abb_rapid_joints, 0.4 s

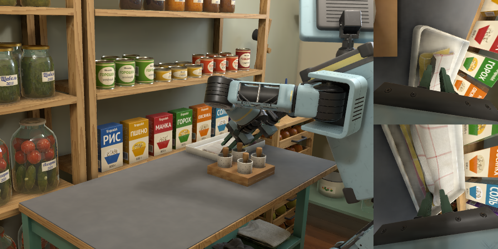R joints 103 33 -95 115 33 -81 -1, 544 -104 45, 64 1 -77, 77 1 64, 20. L joints 120 23 -115 112 -140 73 15, 547 76 45, 65 0 -76, 76 0 65, 20. Torso joints 396. Base. Camera -456 1489 575, 63 -73 -25, -75 -66 3
T_ROB_R: MoveAbsJ [102.6,32.6,-95.0,115.2,33.0,-80.7,-1.1], vmax, fine, tool0;
T_ROB_R: g_MoveTo 19.9;
T_ROB_L: MoveAbsJ [119.8,23.3,-114.6,112.2,-140.0,72.8,15.0], vmax, fine, tool0;
T_ROB_L: g_MoveTo 19.9;
Set_torso [395.6];
Set_base [0.0,0.0,0.0];

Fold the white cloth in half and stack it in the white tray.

T_ROB_R: MoveAbsJ [103.2,33.1,-94.4,117.3,33.7,-82.2,-0.8], vmax, fine, tool0;
T_ROB_L: MoveAbsJ [120.7,23.8,-114.0,114.5,-139.3,74.3,15.4], vmax, fine, tool0;
Set_base [0.0,0.1,0.0];
